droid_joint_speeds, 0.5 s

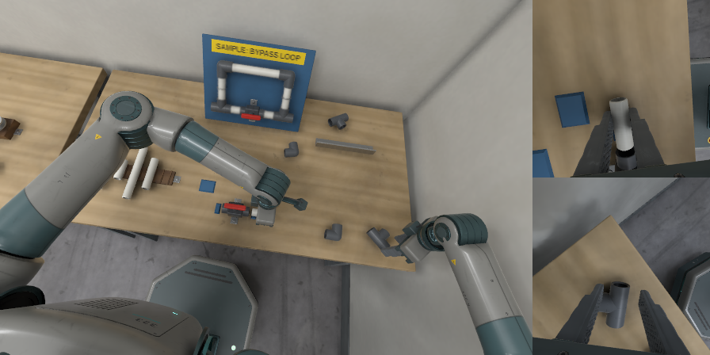R joints 78 94 -83 111 -91 85 -32, 407 -608 65, 0 0 -100, -76 66 0, 52. L joints 89 -11 -100 94 -91 80 -160, 428 -207 24, -1 1 -100, -100 -8 0, 24. Torso joints 657. Base. Camera 232 -206 819, 37 2 -93, 21 -98 6

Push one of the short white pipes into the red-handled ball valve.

[-0.02, 0.00, -0.02, 0.00, -0.02, -0.04, 0.00, 0.60, 0.00, 0.04, -0.01, 0.08, -0.03, -0.02, 0.04, 1.00, 0.000, 0.000, 0.000, 0.000]
